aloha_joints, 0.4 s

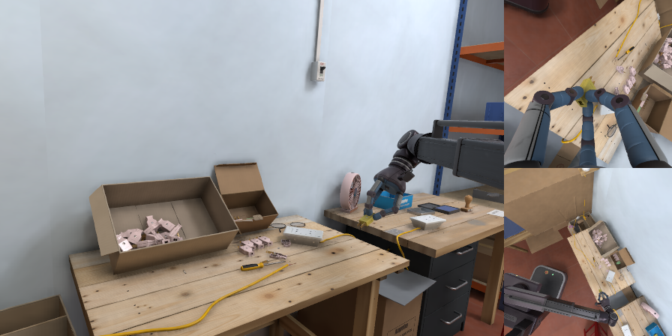R joints 84 180 180 34 -110 -57, 254 -701 136, 49 39 -78, 85 -43 31, 9, tips 0 -16 145, 3 2 144, -15 9 146. Torso joints 399. Camera 438 244 392, 17 -97 -16, -98 -18 5
[1.465, 0.180, 0.180, 0.590, -1.914, -0.993, 0.07, 0.000, -0.016, 0.145, 0.003, 0.002, 0.144, -0.015, 0.009, 0.146, 0.399]

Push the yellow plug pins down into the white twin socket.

[1.440, 0.135, 0.135, 0.610, -1.469, -0.813, 0.00, 0.000, -0.007, 0.141, -0.001, -0.003, 0.140, -0.008, 0.001, 0.142, 0.399]
